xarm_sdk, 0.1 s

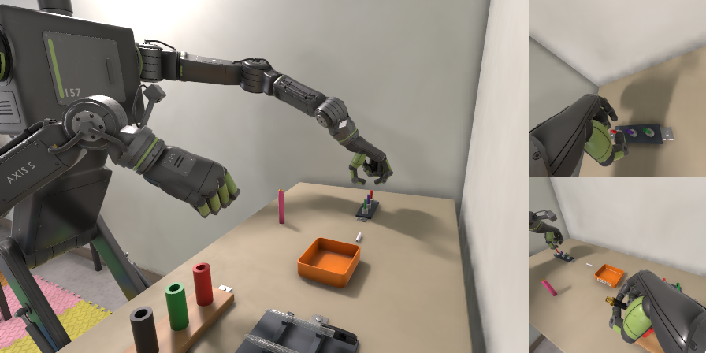R 479 -55 905, -8 55 -83, 99 14 -1, 0, tips 17 34 106, 19 52 107, 6 45 63, -10 43 56, -22 42 50. L 653 372 832, 0 0 -100, -90 -43 0, 11, tips 18 -28 107, 17 -66 108, 6 -43 74, -10 -40 66, -22 -39 60. Base. Camera 786 -435 1087, -47 84 -27, 88 48 -4
right.set_servo_cartesian([479.1, -54.5, 904.9, -179.6, -33.8, 97.8])
right.set_gripper_position(0)
right.move_thumb(17.2, 33.7, 106.5)
right.move_index(19.2, 51.8, 107.1)
right.move_middle(6.3, 45.3, 62.6)
right.move_ring(-9.9, 43.2, 56.0)
right.move_little(-22.0, 42.2, 50.5)
left.set_servo_cartesian([653.4, 371.8, 831.6, 179.8, -0.1, -64.8])
left.set_gripper_position(99)
left.move_thumb(17.5, -28.4, 106.5)
left.move_index(17.4, -65.8, 107.7)
left.move_middle(6.0, -43.3, 74.1)
left.move_ring(-10.1, -40.2, 66.0)
left.move_little(-21.6, -38.8, 59.8)
base.move(0.0, 0.0, 0.0)

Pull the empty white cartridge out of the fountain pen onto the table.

right.set_servo_cartesian([479.6, -51.4, 903.9, -179.4, -33.0, 97.7])
right.move_thumb(17.7, 46.1, 97.0)
right.move_index(23.4, 35.1, 95.5)
right.move_middle(6.3, 44.9, 63.0)
right.move_ring(-10.2, 42.6, 55.8)
right.move_little(-21.4, 41.8, 50.8)
left.set_servo_cartesian([653.4, 372.0, 831.5, 179.8, -0.1, -64.8])
left.set_gripper_position(100)
left.move_thumb(17.6, -28.3, 106.5)
left.move_index(17.2, -66.0, 107.5)
left.move_middle(6.1, -44.0, 73.9)
left.move_ring(-10.2, -40.3, 65.9)
left.move_little(-21.4, -38.8, 60.0)
base.move(0.0, 0.1, 0.0)
